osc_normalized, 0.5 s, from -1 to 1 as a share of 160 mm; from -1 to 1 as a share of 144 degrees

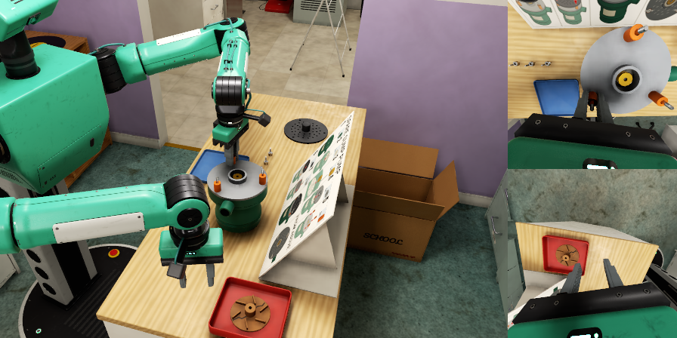R 687 -216 179, 1 0 -100, -86 -50 -1, 42. L 550 177 161, 0 1 -100, -2 -100 -1, 16. Base. Camera 1014 -631 873, -34 70 -63, 90 45 1

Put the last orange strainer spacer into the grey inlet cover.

[0.000, 0.000, 0.000, 0.000, 0.000, 0.000, 0.23, 0.005, 0.002, -0.001, 0.000, 0.000, 0.000, 0.34, 0.000, 0.000, 0.000]
